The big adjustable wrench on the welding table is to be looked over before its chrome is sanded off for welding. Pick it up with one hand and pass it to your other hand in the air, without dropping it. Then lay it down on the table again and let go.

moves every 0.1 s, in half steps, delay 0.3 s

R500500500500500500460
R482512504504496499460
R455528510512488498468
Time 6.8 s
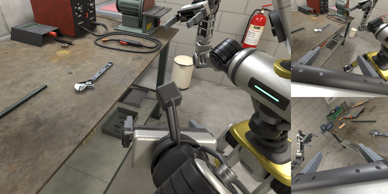C536 R533555432434535433443535575110e580606481 L514568322496541591600504503110e575586258

R429542516520484497500
R418548520522480496500
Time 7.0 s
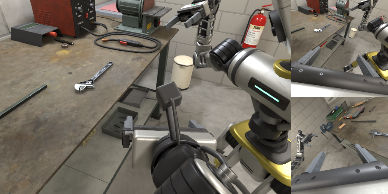C536 R532555433434535433443535574076e580606481 L514568322496541591600504503110e575587258

R414552522525480498500e476480511
R412554522525480498500e468474511
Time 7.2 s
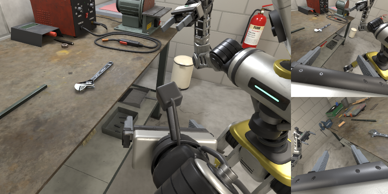C536 R526559434438540432439531573060e580606481 L514568322496541591600504503110e575587258

R412552522525480498500
R412552522525480498500
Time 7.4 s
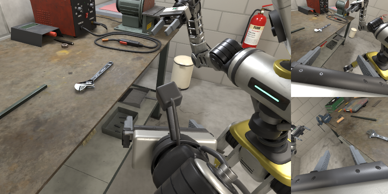C536 R519563436443545431435528571060e579604482 L514568322496541591600504503110e575587258

R412552522525480498500
R411554523526480495500
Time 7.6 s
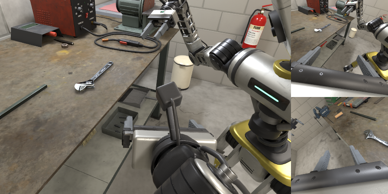C536 R507570439451553431429521567060e575602483 L514568322496541591600504503110e575587258

R411554523526480495500
R411552525525480498500
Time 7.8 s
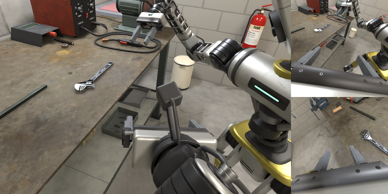C536 R498576441457560432424516563060e572597485 L514568322495541591600504503110e575587258

R413552524525478498500
R412556522525478498500
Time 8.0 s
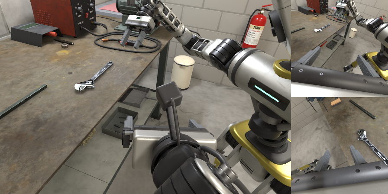C536 R488582444464567435419512558060e567591486 L514568322495541591600504503110e575587258

R416562519525480498500
R419566518525480498500
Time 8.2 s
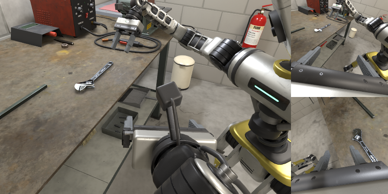C536 R479588446470573439415508552060e560584486 L514568322495541591600504503110e575587258

R427574511523482498500
R437582503519484500500
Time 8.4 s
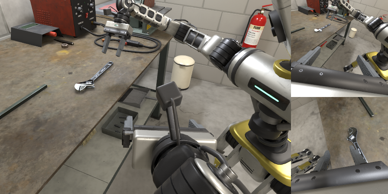C536 R470594449476579443411505545060e553577485 L514568322495541591600504503110e575587258

R454580497513490500500e452478466
R471570491
